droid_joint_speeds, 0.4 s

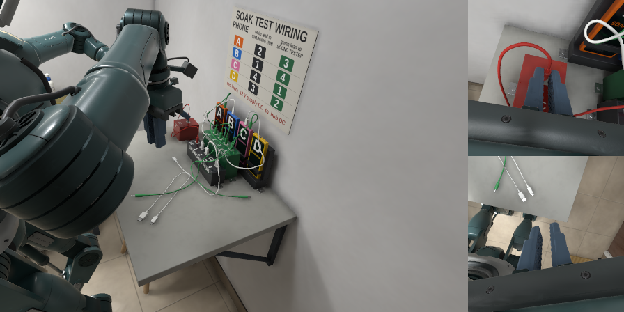R joints 136 59 -103 124 -59 96 -142, 331 -217 311, 6 3 -100, 44 -90 0, 13. L joints 99 52 -120 103 -146 45 -96, 604 268 101, 76 0 -65, 1 -100 0, 8. Torso joints 412. Base. Camera 192 -689 606, 49 68 -55, 85 -51 14

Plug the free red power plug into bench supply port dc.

[0.00, 0.00, 0.00, 0.00, 0.00, 0.00, 0.00, 0.88, -0.05, 0.00, 0.00, -0.02, -0.05, -0.02, 0.03, 1.00, 0.000, 0.000, 0.000, 0.000]
